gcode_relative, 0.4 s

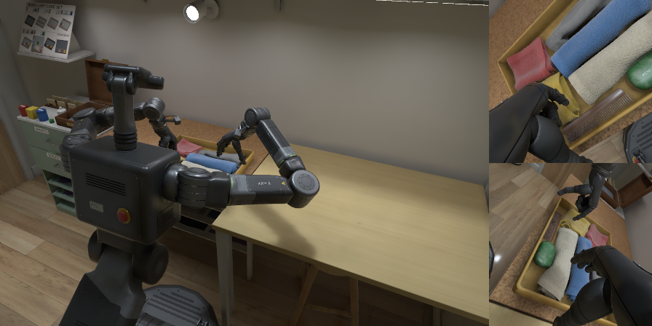R 431 -158 909, 0 1 -100, 15 99 1, 96, tips 15 -12 123, 21 106 124, 4 107 125, -13 107 122, -27 101 104. L 404 138 856, -44 2 -90, -90 4 44, 62, tips 16 6 124, 15 -99 125, 6 -44 74, -10 -41 65, -21 -39 59. Base. Camera -577 -663 1602, 77 34 -54, 40 -92 -1

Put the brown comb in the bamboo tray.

T1 G91 G1 X5.0 Y-29.2 Z2.9 A1.1 B-0.5 C-2.2 S96.0
T2 G91 G1 X12.1 Y54.8 Z22.5 A-1.1 B-6.4 C-8.4 S71.8
T2 M100 (thumb) -2.0 0.6 -0.2
T2 M100 (index) -1.0 -2.2 -0.9
